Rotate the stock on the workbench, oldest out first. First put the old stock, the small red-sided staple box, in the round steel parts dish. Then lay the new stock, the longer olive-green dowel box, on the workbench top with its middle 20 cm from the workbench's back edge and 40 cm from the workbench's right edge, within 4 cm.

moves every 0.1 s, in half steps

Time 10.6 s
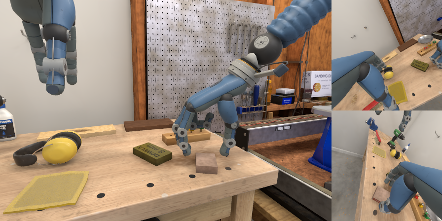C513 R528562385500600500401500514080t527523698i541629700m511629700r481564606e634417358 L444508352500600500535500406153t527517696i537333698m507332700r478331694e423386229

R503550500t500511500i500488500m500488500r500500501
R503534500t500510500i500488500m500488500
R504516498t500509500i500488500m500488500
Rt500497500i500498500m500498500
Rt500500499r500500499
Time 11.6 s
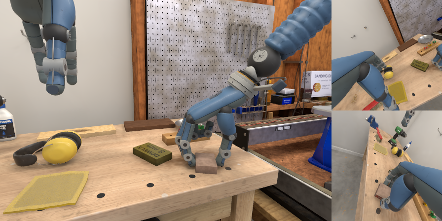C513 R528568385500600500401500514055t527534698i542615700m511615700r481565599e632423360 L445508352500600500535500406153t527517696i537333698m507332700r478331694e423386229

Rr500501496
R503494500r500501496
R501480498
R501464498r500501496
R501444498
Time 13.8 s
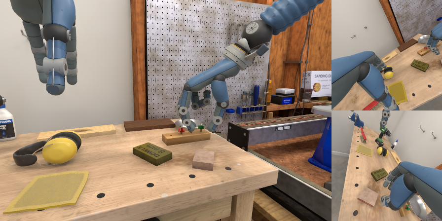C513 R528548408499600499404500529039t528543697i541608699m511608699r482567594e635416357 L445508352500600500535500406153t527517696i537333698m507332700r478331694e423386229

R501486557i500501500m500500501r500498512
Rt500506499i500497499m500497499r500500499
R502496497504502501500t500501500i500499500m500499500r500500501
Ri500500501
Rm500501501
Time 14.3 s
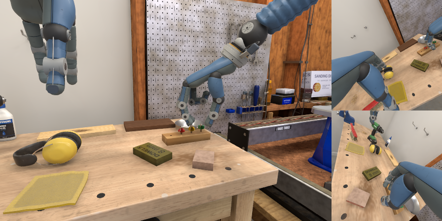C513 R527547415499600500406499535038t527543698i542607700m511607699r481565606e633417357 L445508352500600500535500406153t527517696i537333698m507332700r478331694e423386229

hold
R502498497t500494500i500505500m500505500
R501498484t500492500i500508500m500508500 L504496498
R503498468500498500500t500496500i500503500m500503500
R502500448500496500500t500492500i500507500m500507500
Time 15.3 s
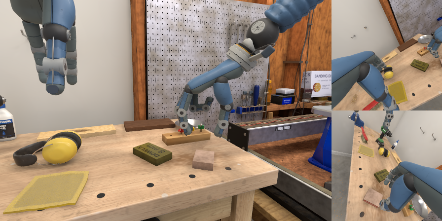C513 R527550396499600501404499529069t526528698i542622700m511622700r481565607e632409353 L445508352500600500535500406153t527517696i537333698m507332700r478331694e423386229

R502524460t500490500i500510500m500510500
R502522477t500492500i500508500m500508500
R502514490498498499500
hold
hold
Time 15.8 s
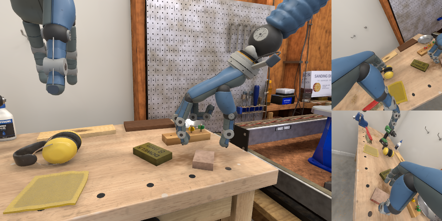C513 R527555391500600500404500527089t526517698i542632700m511633700r481565607e630410354 L445508352500600500535500406153t527517696i537333698m507332700r478331694e423386229

hold
hold
R503500500t500503500m500499500
R503516500t500504500
R503534500t500507500i500498500m500497500r500500498
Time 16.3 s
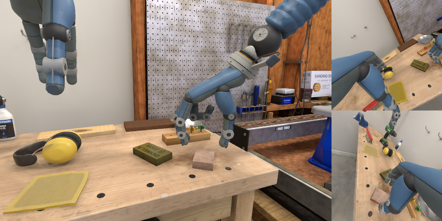C513 R527555391500600500404500527087t526520698i542633700m511632700r481565607e630411354 L445508352500600500535500406153t527517696i537333698m507332700r478331694e423386229

R503550500t500504500i500496500m500495500r500499500
R503556500t500507500i500492500m500491500
R502548497t500510500i500488500m500487500r500500501
R502532497t500510500i500488500m500487500
R503514500t500509500i500487500m500487500
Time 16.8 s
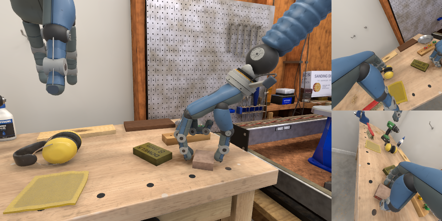C513 R527567391500600499404500527062t526531698i542620700m511618700r481564606e627419358 L445508352500600500535500406153t527517696i537333698m507332700r478331694e423386229

Rt500498500i500497500m500499500
Rt500500499i500501499m500500499r500500499
Rt500505499i500500499m500499498r500500495
Rt501509498i500497499m500496498
R501496498r500500495
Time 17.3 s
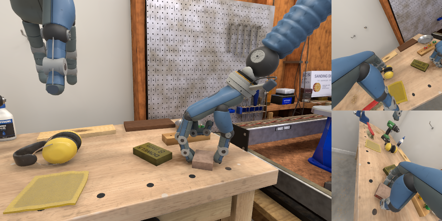C513 R527568391500600500404500527057t527533698i542616699m511615699r481565602e627420358 L445508352500600500535500406153t527517696i537333698m507332700r478331694e423386229

Rt500509499i499495499m500494499r500500495
hold
Rr500501496
Ri500495500r500501496
Rr500501496
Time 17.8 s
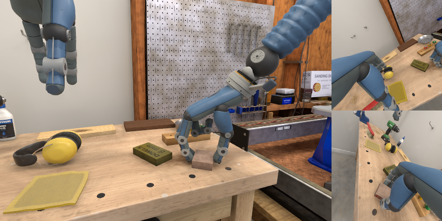C513 R527568391500600500404500527055t527533698i541615699m511614699r481565596e627420358 L445508352500600500535500406153t527517696i537333698m507332700r478331694e423386229

R504488498t500509499r500501496
R504472498
R501454498r500502497
R501438498
R502436497
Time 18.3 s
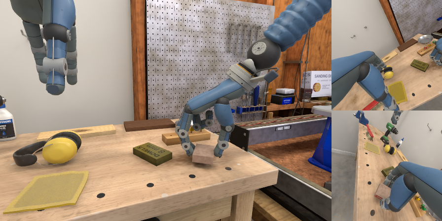C513 R527561391500600500404500527055t527533698i542614700m511614699r481568590e629415356 L445508352500600500535500406153t527517696i537333698m507332700r478331694e423386229

R502446497
R501464498
R503482500
R503492500
hold
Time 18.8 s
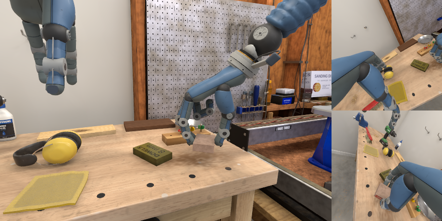C513 R527554391500600500404500527055t527533698i542614700m511614699r481568590e630410354 L445508352500600500535500406153t527517696i537333698m507332700r478331694e423386229

hold
hold
R503484517500502500500
R503472541500506500500
R502464577500512503500
R503468600500516503500
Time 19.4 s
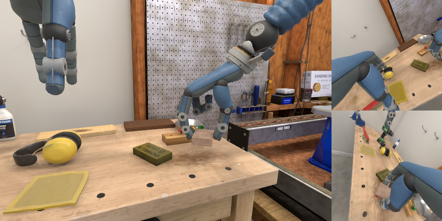C513 R527551398500600500405500530055t527533698i542614700m511614699r481568590e631411354 L445508352500600500535500406153t527517696i537333698m507332700r478331694e423386229

R504474616500522503500
R503474622502524504500
R503476622503526502500
R503476622505528503500
R503478622506530502500
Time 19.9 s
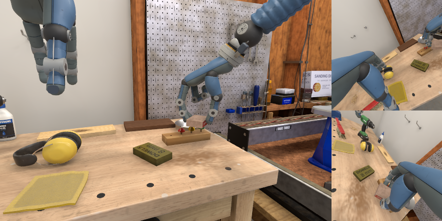C513 R527546427499600499412499548055t527533698i542614700m511614699r481568590e628417357 L445508352500600500535500406153t527517696i537333698m507332700r478331694e423386229

R501480620506530502500
R501480623508528503500
R501484620508528503500
R503494622508526503500
R500510618508526503500
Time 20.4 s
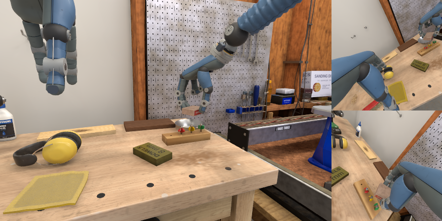C513 R527543456497600500425498566055t526533698i542614700m511614699r481568590e616428360 L445508352500600500535500406153t527517696i537333698m507332700r478331694e423385229

R501536606509524501500
R501558586509520501500
R500564552509514501500
R503554524
R504530505508506503500
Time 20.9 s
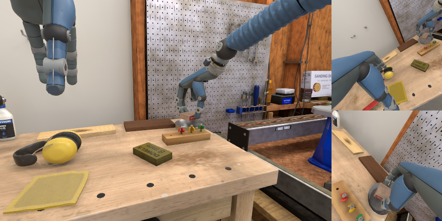C513 R527555474497600501434497575055t526533698i542614700m511614699r481568590e606449363 L445508352500600500535500406153t527517696i537333698m507332700r478331694e423385229

R504508498506502502500
hold
hold
hold
R502512497
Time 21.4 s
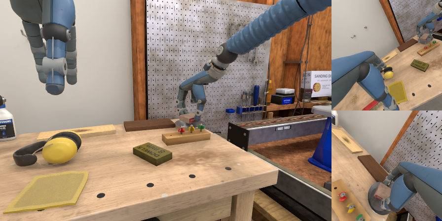C513 R527557475496600504435495576055t526533698i542614700m511614699r481568590e606449363 L445508352500600500535500406153t527517696i537333698m507332700r478331694e423385229

R501526496
R502536494
R502536494
R503526495
R503518495t501507499i500497499m500497499r500501500
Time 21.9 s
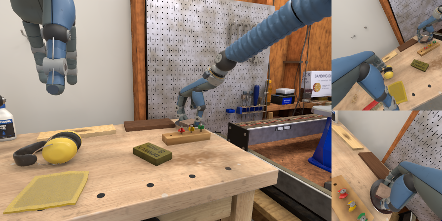C513 R527565475496600503435495576055t526533698i542614700m511614699r481568590e605456364 L445508352500600500535500406153t527517696i537333698m507332700r478331694e423385229

R503508495t500502500i500499500m500499500
R502500497t500499500i500501500m500501500r500499500
Rt500498500i500502500m500502500r500499500
Rt500497500i500503500m500503500
Rt500497500i500503500m500503500
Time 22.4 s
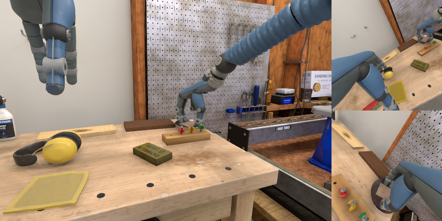C513 R527567475496600504435495576061t526530698i542617700m511617699r481568590e605457364 L445508352500600500535500406153t527517696i537333698m507332700r478331694e423385229

hold
Rt500499500m500502500
Rm500502500
hold
R505496493t500501500m500502500
hold
R505496493
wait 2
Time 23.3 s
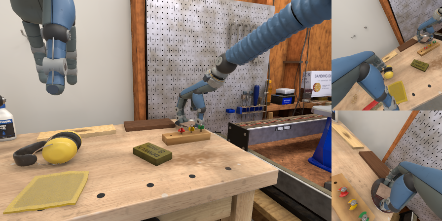C513 R527567474496600504435495576064t526529698i542619700m511619699r481568590e605456364 L445508352500600500535500406153t527517696i537333698m507332700r478331694e423386229

R503480495t500499500i500501500m500502500 L516508511500506500500t500496501i500504501m500505500r500505500
R505462493 L531522529500514500500t500491502i500509501m500509500r500509500
R507436493i500502500r500499505 L547538548500524500500t500495501i500503501m500502500r500506500
R518422488498500499500t500496500i500505500m500503500r500498508 L556544559502532501500t500481504i500510502m500507500r500507500
R536414474497500498500t500493500i500507500m500506500r500496510 L560546561503538500500t500495500i500504500m500505500r500505500e498546589
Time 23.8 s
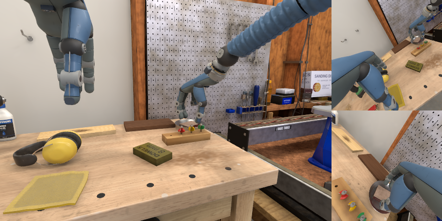C513 R528558474496600504435494576068t526528698i542621700m511622699r481566595e607447363 L451515360500600498522499402142t527507699i537340701m507339700r478340694e424388239

R555412460t500497500i500503500m500503500r500499509 L561544560503540500500t500494499i500509499m500512500r500508500e495552584
R568418448495500497500t500493500i500507500m500507500r500500507 L556542556504542498500t500497498i500506498m500505500
R573422444t500497500i500503500m500503500r500500505 L555540553506542499500t499492499i500509499m500508500r500508500
R577430442493498495500t500493500i500506500m500506500 L548538553506540499500t499496500i500505500r500505500
R579434443492498494500 L548538553506540499500t500496500i500506500m500508500r500508500
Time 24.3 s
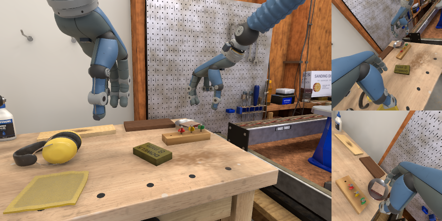C513 R543539463497600504436495576084t526520698i542629700m512630699r482564606e621419358 L464526373499600498487497401116t526496698i537354699m507352700r478351694e423400256

R575438445 L548538553507540497500t500496500i500506500
R570442449 L548540553505540496500i500506500m500505500r500505500
R557452457493500495500 L546542552505538496500t500496500i500504500m500505500r500505500
R543464467 L546544552504538498500t500496500m500505500r500505500
R523480482 L550548554506540499500t500493500i500505500m500502500
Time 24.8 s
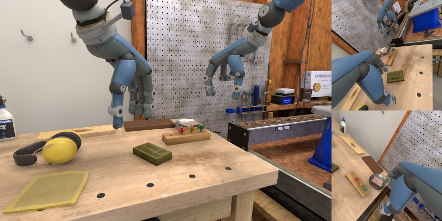C513 R557527452499600502436497577090t526517698i542632700m512632699r482564606e634403350 L476536386499600497455497411103t526490698i537362699m507360700r478360694e417422270

L551554556507540497500t501478499i500513500m500506499
L551562556505538496500t500496500i500502500m500502500e515636572
R500498497 L546566552505534496500t500506500i500495500m499500500e527632570
L535560537504524498500m500498500e528604554
L522550521506514499500m500499500
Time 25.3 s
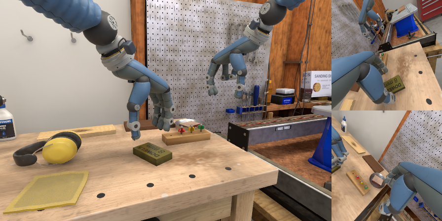C513 R559527452500600500436499576090t526517698i542632700m512632699r482564606e634403349 L486549398500600498432498427095t526485698i537364700m507363699r478361694e421448285

R502494494 L510526507506504499500
hold
R500496497 L500498497
hold
hold
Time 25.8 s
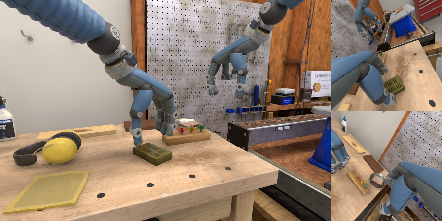C513 R559527452500600500435500576090t526517698i542632700m512632699r482564606e634403349 L488555400500600500429500430100t526488698i537362699m507362699r478361694e422452286

hold
hold
L501494496
R496494495 L499492494
hold
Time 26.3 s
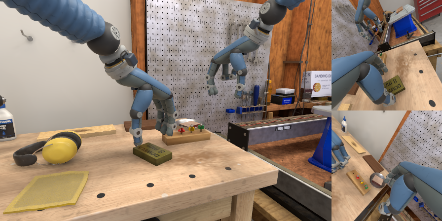C513 R559527452500600500435500576090t526517698i542632700m512632699r482564606e634403349 L488555400500600500429500429100t526488698i537362699m507362699r478361694e422451286

L498494496
hold
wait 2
R500496497 L501516498t500499500i500501500r500504500
L501536498t500496500i500503500m500501500r500506500
L501556498i500504500m500503500r500503500
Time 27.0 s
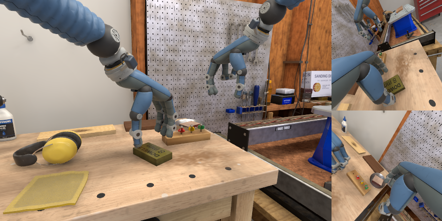C513 R558527452500600500435500576090t526517698i542632700m512632699r482564606e634403349 L488557400500600500429500429098t526487698i537363699m507362699r478365694e422453287

L498560499t500491500i500509500m500509500r500508500
L500550497t500489500i500512500m500512500r500512500
L498534496t500489500i500512500m500512500r500512500
L500514497t500490500i500512500m500512500r500512500
Lt500491500i500511500m500512500r500505500
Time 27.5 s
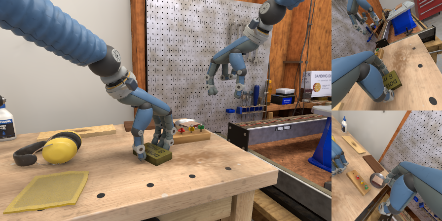C513 R558527452500600500435500576090t526517698i542632700m512632699r482564606e634403349 L488568401500600500429500429068t527473698i537379700m507378699r478380694e423459288

Lt500502500i500499500m500499500r499500500
L501498496t500498500i500499500m500497500r500501500
Lt500493498i500501499m500498499
Lt500491498i500505499m500502499
Lt500492499r500502500
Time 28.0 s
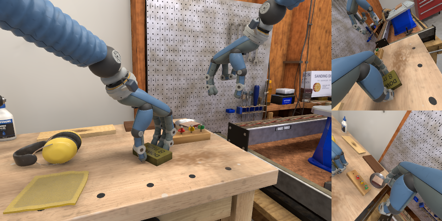C513 R558527452500600500435500576090t526517698i542632700m512632699r482564606e634403349 L488569400500600500429500429067t527472698i537380699m507379699r478381694e423459288

Lt500490500i500508500m500504500
Lt500491499
L500492497t500490499i500508499r500502499
L500480497i500507499r500503499e505516506
L500464497
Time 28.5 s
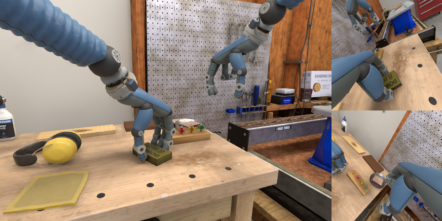C513 R558527452500600500435500576090t526517698i542632700m512632699r482564606e634403349 L488568400500600500429500429065t527472698i537382700m507381699r478382694e423459288

L500446497r500501500
L500436497
L500440497
L501452498
L500472497
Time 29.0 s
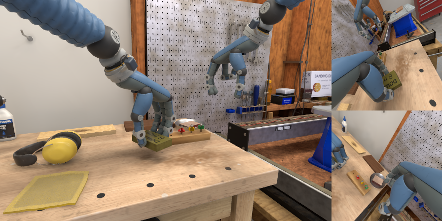C513 R558527452500600500435500576090t526517698i542632700m512632699r482564606e634403350 L488556401500600500429500429065t527472698i537382700m507381699r478382694e422452286

hold
hold
L501498496
hold
L498496499
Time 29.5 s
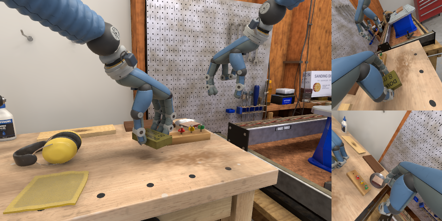C513 R558527452500600500435500576090t526517698i542632700m512632699r482564606e634403350 L488555400500600500429500429065t527472698i537382700m507381699r478382694e422451286

L485488514500490500500
L474484530500480500500
L462484544500468500500e524498522
L458490549500462500500
L458492549502458501500
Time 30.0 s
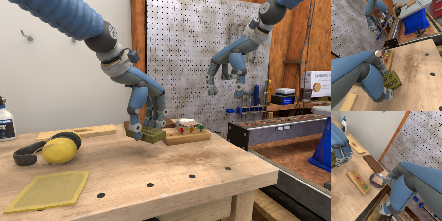C513 R558527452500600500435500576090t526517698i542632700m512632699r482564606e634403349 L483553407500600499440499420065t527472698i537382700m507381699r478382694e425448288

L459494547503458502500
L462494544503458502500
L463494542503458502500
L464496541503458502500
L465498539502458504500e563482539
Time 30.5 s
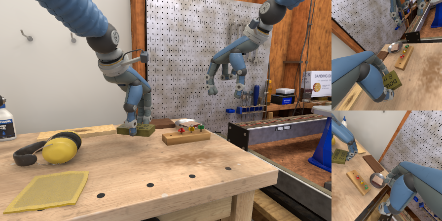C513 R558527452500600500435500576090t526517698i542632700m512632699r482564606e634403349 L473553419501600499475499403065t527472698i537382700m507381699r478382694e434438293

L465498539502458504500
L467496540502458504500
L464500541502458504500
L466502542502458504500
L463504542502458504500
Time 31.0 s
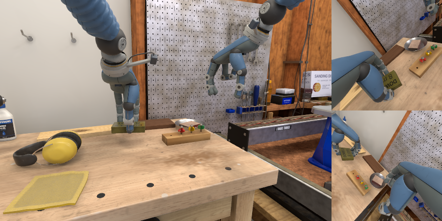C513 R559527452500600500435500576090t526517698i542632700m512632699r482564606e634402349 L464554430501600499509499400065t527472698i537382700m507381699r478382694e449434301

L462508544502458504500
L459520545502458504500
R498496496 L463532542502458504500
L475548529502468504500
L485556514504480505500e539594528
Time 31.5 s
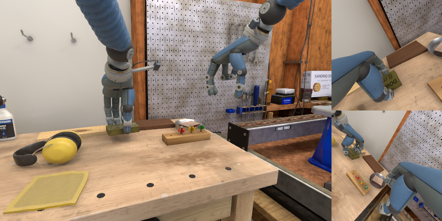C513 R558527452500600500435500576090t526517698i542632700m512632699r482564606e634402349 L456561441502600498541497409065t527472698i537382700m507381699r478382694e463445310

L494548501505490503500
L497534493505496503500t500492499i500505499
L499514494t500497500i500502500m500501500r500501500
L500506493t500501500i500499500m500499500r500499500
Lt500502500i500498500m500498500r500498500
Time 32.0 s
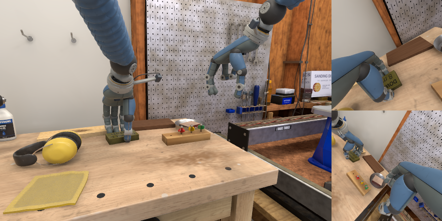C513 R558527452500600500435500576090t526517698i542632700m512632699r482564606e634402349 L455569442500600500545500411066t527474698i537381700m507381700r478382694e466451311

Lt500503500i500496500m500496500r500496500
Lt500504500i500496500m500495500r500495500
Lt500504500i500494500m500494500r500492500
Lt500502500r500494500
hold
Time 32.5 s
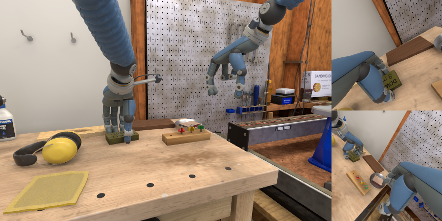C513 R558527452500600500435500576090t526517698i542632700m512632699r482564606e634403349 L455569442500600500545500411078t527478698i537374700m507374700r478373694e466451312

Lt500499500
hold
L503496492
hold
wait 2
L502476494
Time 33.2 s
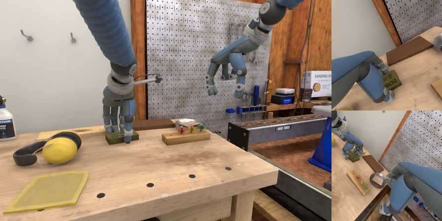C513 R558527452500600500435500576090t526517698i542632700m512632699r482564606e634403349 L455569441500600500545500411078t527477698i537373700m507373700r478372694e466450311

L502454494
L501422491
L503400482t500504500i500496500m500496500r500496500
L508388461t500508500i500492500m500492500r500492500
R499496494500500500500 L510386441t500504500i500497500m500497500r500497500e481410467
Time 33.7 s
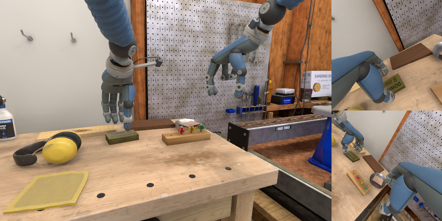C513 R558527452500600500435500576090t526517698i542632700m512632699r482564606e634403349 L456553439500600501545501411085t527481698i537369700m507369700r478368694e465434308

L514394424t500509500i500492500m500492500r500492500e482404460
L516404421t500504500i500497500m500497500r500497500e484414457
R498496499 L514424432t500508500i500492500m500491500r500491500e488438465
L511446446t500505500e486468478
L506472470
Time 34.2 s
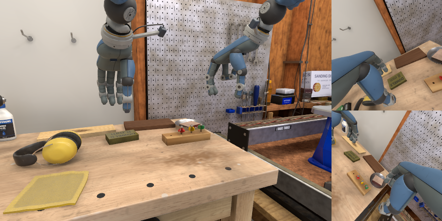C513 R559527451500600500435500576090t526517698i542632700m512632699r482564606e634403350 L458532423500600502545502411105t526490698i537360700m507359700r478358694e465408296

Lm500499500r500499500
L501498496i500499500
hold
hold
hold
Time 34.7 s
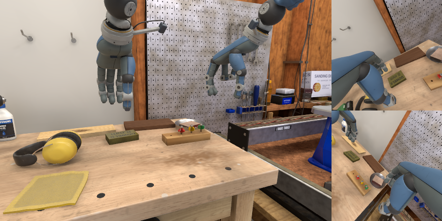C513 R558527452500600500435500576090t526517698i542632700m512632699r482564606e634403350 L459531422500600500545500411108t526492698i537359700m507358700r478357694e464407295

hold
hold
hold
hold
hold
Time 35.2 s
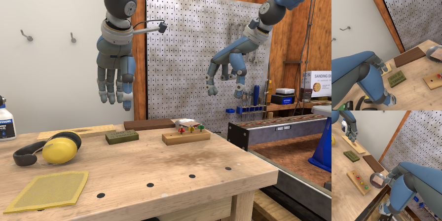C513 R558527452500600500435500576090t526517698i542632700m512632699r482564606e634403350 L459531422500600500545500411108t526492698i537359700m507358700r478357694e463407295

hold
hold
hold
hold
hold
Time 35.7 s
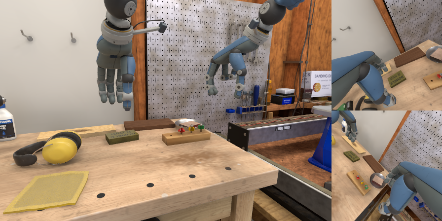C513 R558527452500600500435500576090t526517698i542632700m512632699r482564606e634403350 L459531422500600500545500411108t526492698i537359700m507358700r478357694e463407295

done
